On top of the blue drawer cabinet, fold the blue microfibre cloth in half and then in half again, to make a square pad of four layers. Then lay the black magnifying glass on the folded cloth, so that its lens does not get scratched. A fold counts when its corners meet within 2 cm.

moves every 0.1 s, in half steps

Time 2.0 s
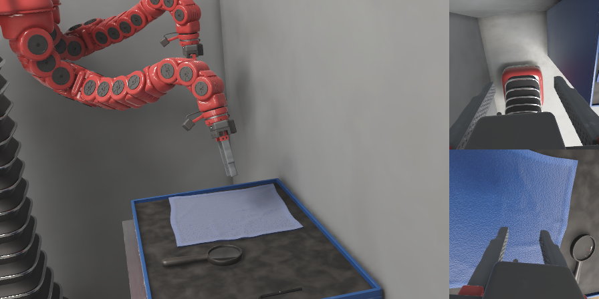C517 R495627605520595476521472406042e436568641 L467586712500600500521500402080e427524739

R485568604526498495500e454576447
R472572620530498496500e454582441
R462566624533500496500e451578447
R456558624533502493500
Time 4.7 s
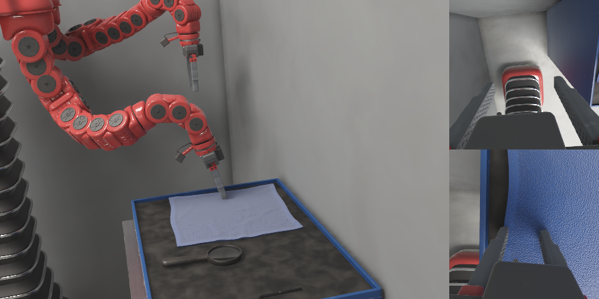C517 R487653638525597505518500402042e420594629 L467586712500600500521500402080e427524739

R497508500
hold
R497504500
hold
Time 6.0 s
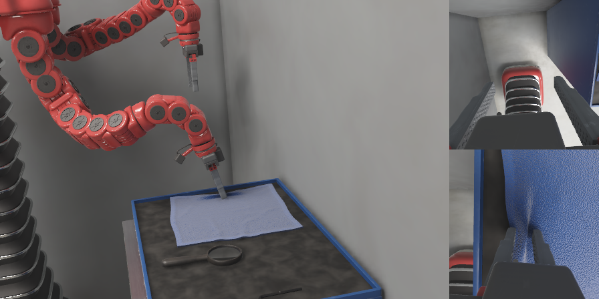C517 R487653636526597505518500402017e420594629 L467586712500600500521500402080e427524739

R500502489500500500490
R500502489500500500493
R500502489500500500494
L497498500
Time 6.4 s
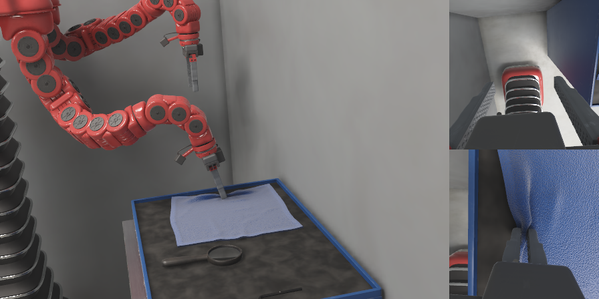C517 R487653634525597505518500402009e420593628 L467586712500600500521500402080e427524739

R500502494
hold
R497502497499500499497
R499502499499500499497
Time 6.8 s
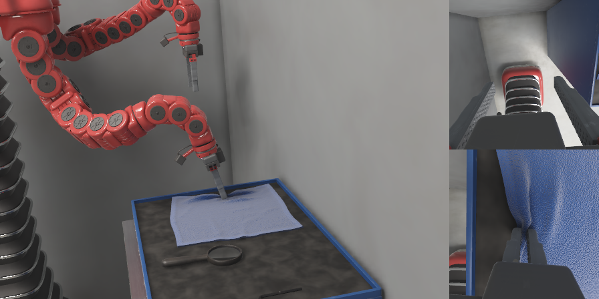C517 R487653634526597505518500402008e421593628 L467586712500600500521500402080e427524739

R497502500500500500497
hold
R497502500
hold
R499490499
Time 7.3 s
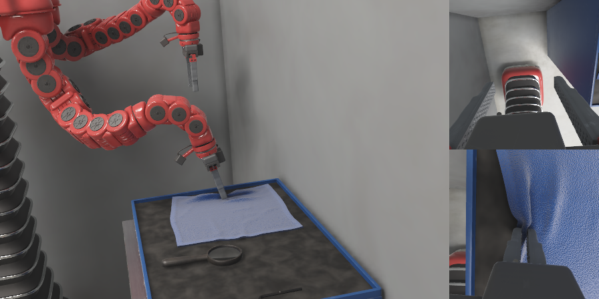C517 R487653634525597505518500402007e420593628 L467586712500600500521500402080e427524739

R499476490497500500500
R502458482
R502442473494500500500
R503432469493502498500
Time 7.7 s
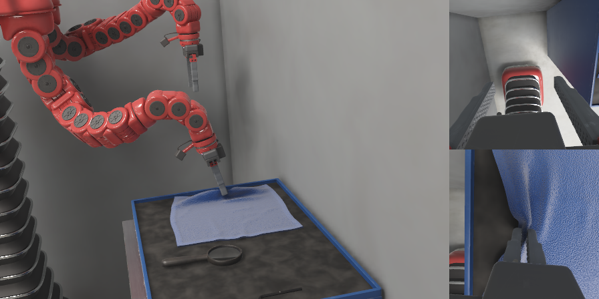C517 R488648631525597503518499402007e421590627 L467586711500600500521500402080e427524739

R503428463492502497500
R506428458492502497500
R506432449492500497500
R509442438489502497500e521470490
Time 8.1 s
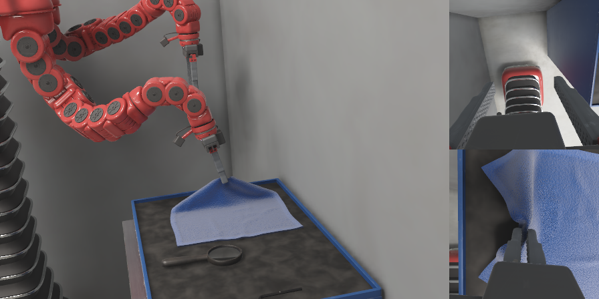C517 R489636624527596498517493402007e423583624 L467586712500600500521500402080e427524739

R511456422484502498500
R514468411482504498500
R515480407480504500500
R517492405479504498500
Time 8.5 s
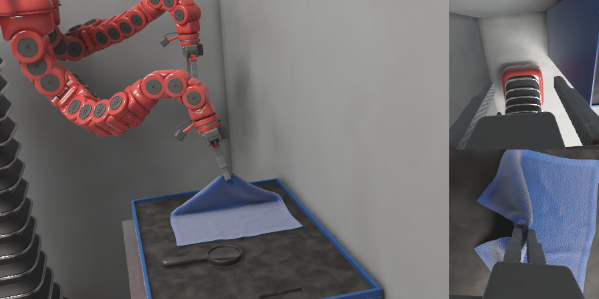C517 R492630610528596489516485402007e426579623 L467586711500600500521500402080e427524739

R515504404480504500500
R514518408480504500500
R511536414480504500500
R509550427480502500500
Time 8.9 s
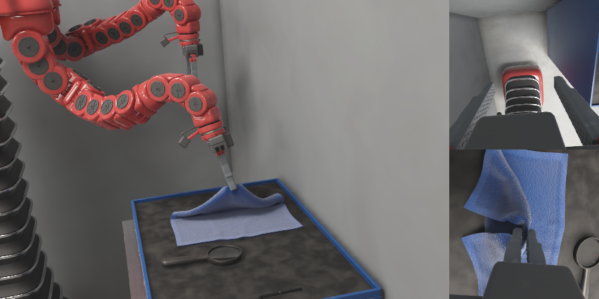C517 R495633594527594479514475404006e430579625 L467586711500600500521500402080e427524739

R508552439482502501500
R505544456484502501500
R503524477
R497512491
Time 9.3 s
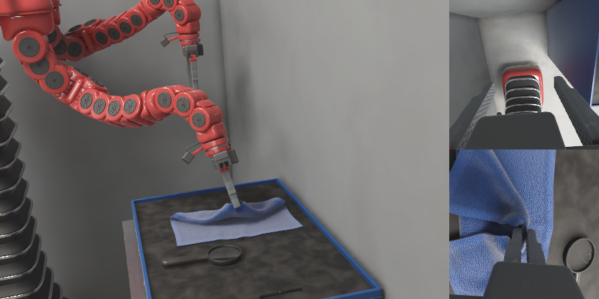C517 R496641585526592472513467406006e434581627 L467586711500600500521500402080e427524739

hold
hold
hold
R500502503
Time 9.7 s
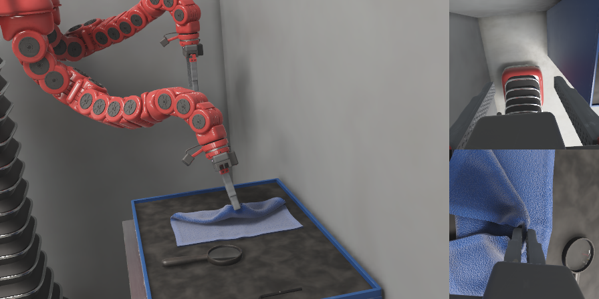C517 R496642585526592470513466407006e434582627 L467586711500600500521500402080e427524739

R500508503500500500510
R499508501500500500508
R497504497500500500512
R496500496
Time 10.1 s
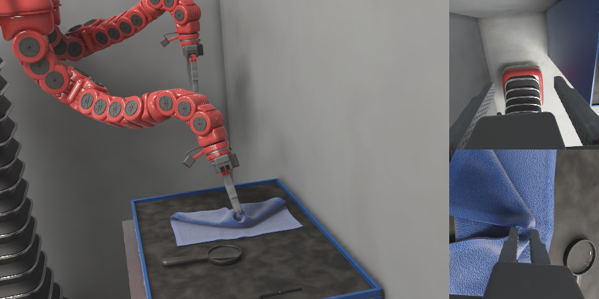C517 R497643584526592470513466407014e434582628 L467586711500600500521500402080e427524739

R497498494500500500520
R497496494
R497494494
R497480491499500499500
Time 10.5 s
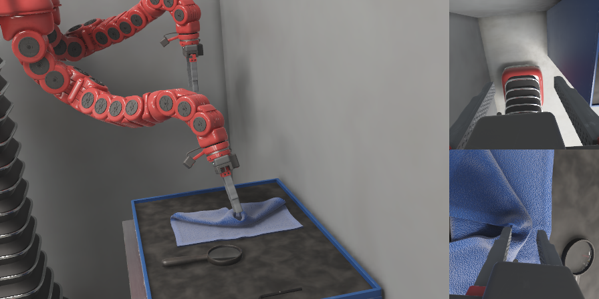C517 R497643583526592470513466407034e435582627 L467586711500600500521500402080e427524739

R499464490500500497496
R497454494502504493500
R496452501504510487485
R494464520507516479500e454516475
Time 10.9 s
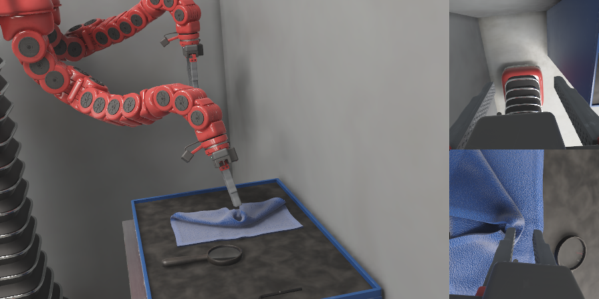C517 R497637582528591470510466406019e433580625 L467586711500600500521500402080e427524739

R491478537510520470491e431538464
R485496554513524468500e418554462
R481508566517524466496
R481522575522524468500e425566481 Le503496500
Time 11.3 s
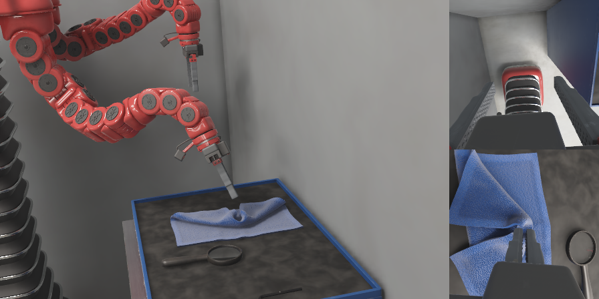C517 R496635589540587471492472404002e420587619 L467586711500600500521500402080e427524739

R481536575523522469495e434568492
R487552558520518475500
R492562538516514479500
R500558514509510486500
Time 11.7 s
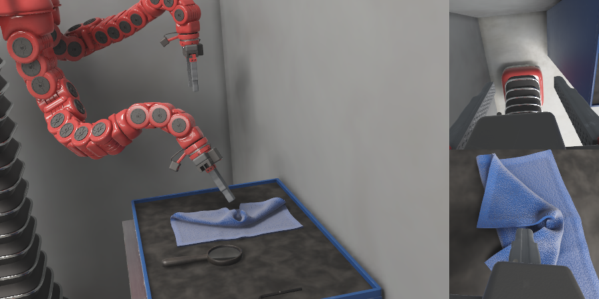C517 R494643599550583475478485404000e411598619 L467586712500600500521500402080e427524739

R508548500503506489500
R521528488500502492500
R534512481497500491500
R546500475496500493500
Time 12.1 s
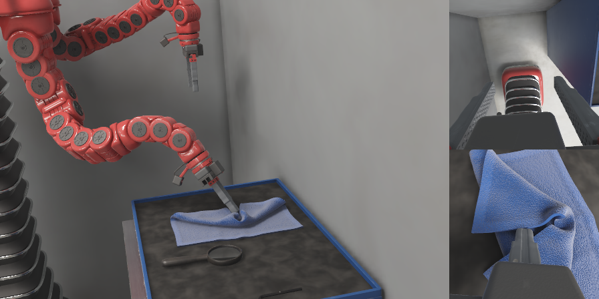C517 R497650597554581475474487404000e410602621 L467586711500600500521500402080e427524739

R553496471494500491500
R557494470494500491500
R560496467496498490500
R566492464496498490500
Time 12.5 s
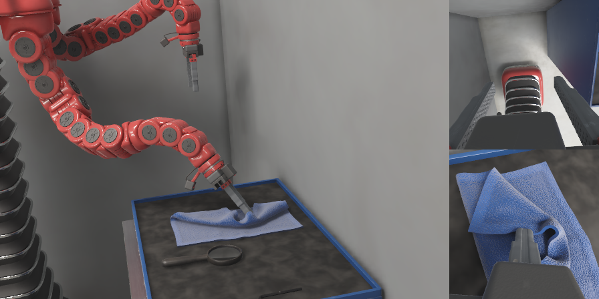C517 R506650592557577473474486404000e418601623 L467586711500600500521500402080e427524739

R567492460494500491500
R568490458493500490500
R568488458493500487500
R568484458492502486500
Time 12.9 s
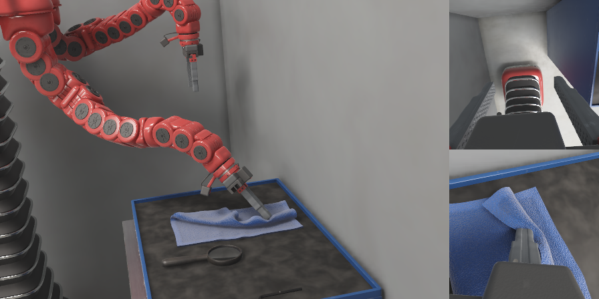C517 R518650584562573472473485405000e430596626 L467586711500600500521500402080e427524739

R571480458490502484500
R566478464490504484500
R557476470490506487500e574418481
R538466491493508496500e561424494
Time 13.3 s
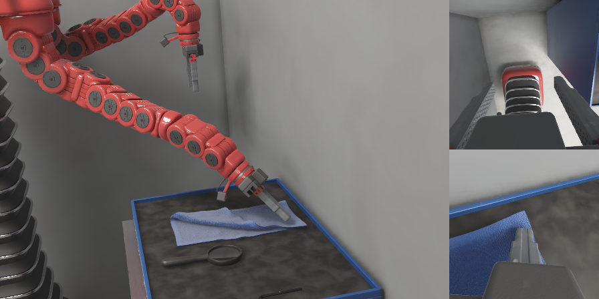C517 R530648577567567467469484406000e443586625 L467586711500600500521500402080e427524739

R514458511497514511500e552424516
R483458531503522525500e543428544
R454460536504528533500
R433464546504532535500 L497498503
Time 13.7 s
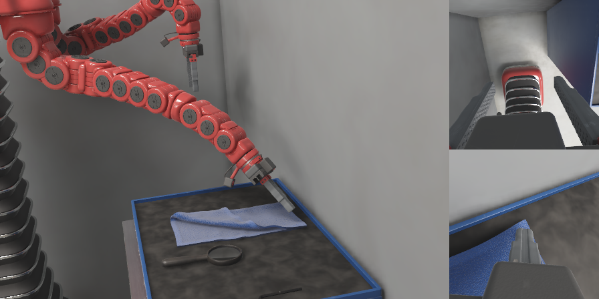C517 R530643581557573461462481409000e451573630 L467586712500600500521500402080e427524739

R422470551501532535500
R413478557500536534500
R409486564498538530500
R409496567495540527500
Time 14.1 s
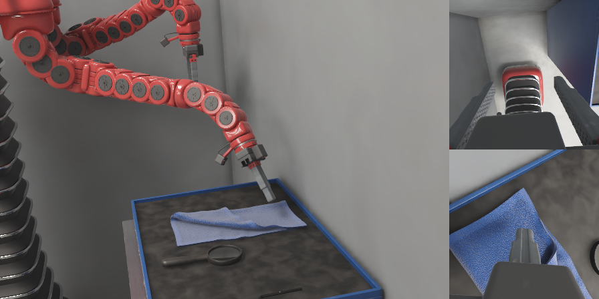C517 R518639590534582453450474417000e450573644 L467586711500600500521500402080e427524739

R409506567495540524500 L496498501
R417514561495536521500
R429522553497530517500
R449520539498522513500
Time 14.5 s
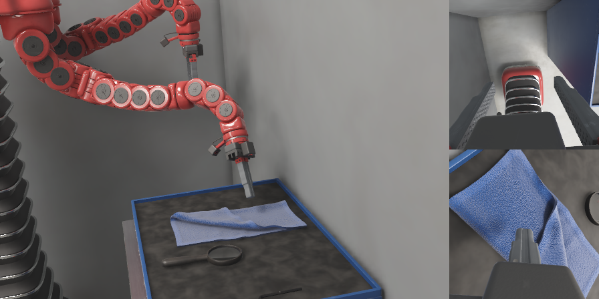C517 R505641600514583446438465430000e447580653 L467586711500600500521500402080e427524739

R467514521500514508500
hold
hold
L497496503
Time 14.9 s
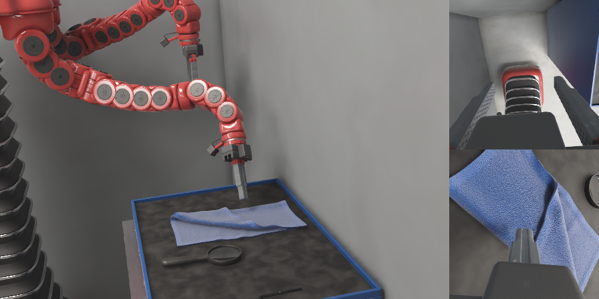C517 R501643603508583445435463433000e448580656 L467586711500600500521500402080e427524739

hold
hold
hold
R493498501
R493500501
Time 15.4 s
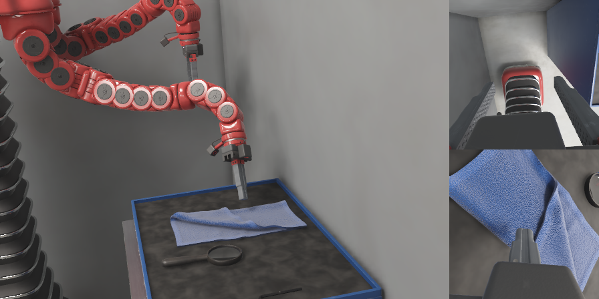C517 R501643602508584446435463433000e448580656 L467586712500600500521500402080e427523739

hold
hold
hold
R492514497
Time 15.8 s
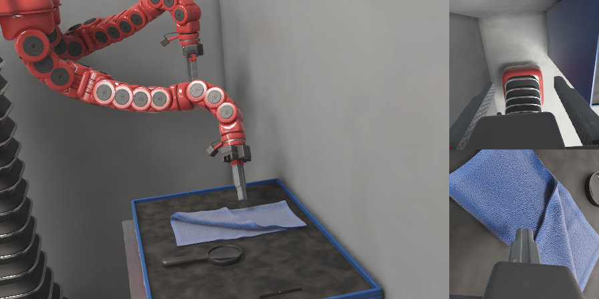C517 R501644602508584446435463433000e448581655 L467586712500600500521500402080e427523739

R486530491500500497500
R478534483
R473526476500502494500
R466512468500506494500
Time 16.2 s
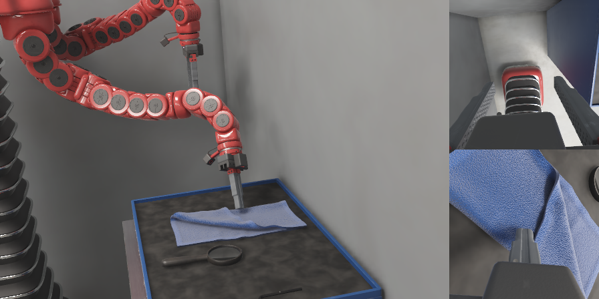C517 R498649599509583446434464434000e444586653 L467586712500600500521500402080e427524739

R461506466501512496500
R457500461500514497500
R454498458500516497500
R451496450500516494500
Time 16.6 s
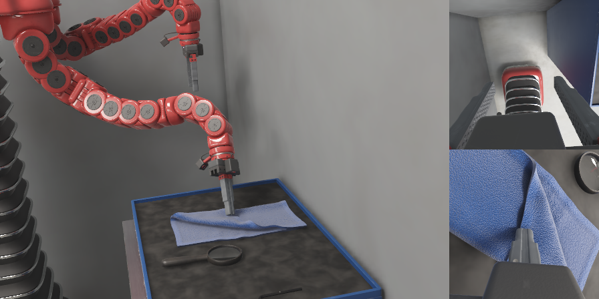C517 R491650593506583445428465439000e439590647 L467586712500600500521500402080e427523739

R448498447502516493500
R446498441502514493500
R446496438500512492500
R444494437500512489500
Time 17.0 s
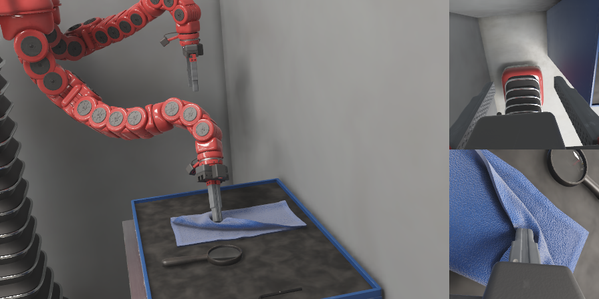C517 R482650583506583445422469445000e432593637 L467586712500600500521500402080e427523739

R444492434500514489500
R441488431502518487500
R440488433503518489500
R437488433503520489500
